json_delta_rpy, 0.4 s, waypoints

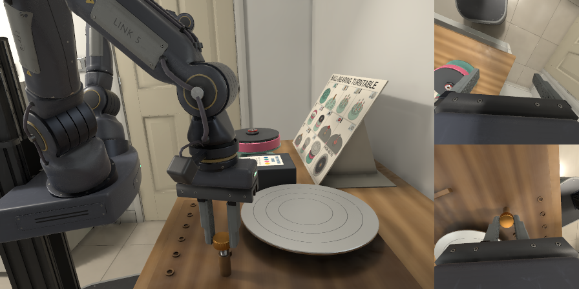R 342 -483 78, 0 0 -100, -86 51 0, 28. L 402 262 267, 0 0 -100, 0 100 0, 110. Base. Camera 282 -843 329, 17 95 -28, 98 -20 -8

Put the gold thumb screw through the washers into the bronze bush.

{"right": {"position": {"x": 12.2, "y": 26.8, "z": 60.7}, "rotation": {"roll": 0.0, "pitch": 0.0, "yaw": 4.8}, "grip": 0.00}, "left": {"position": {"x": 0.1, "y": 0.9, "z": -0.2}, "rotation": {"roll": 0.0, "pitch": -0.1, "yaw": 0.0}}, "base": {"forward": -0.1, "left": 0.0, "turn_left": 0.0}}
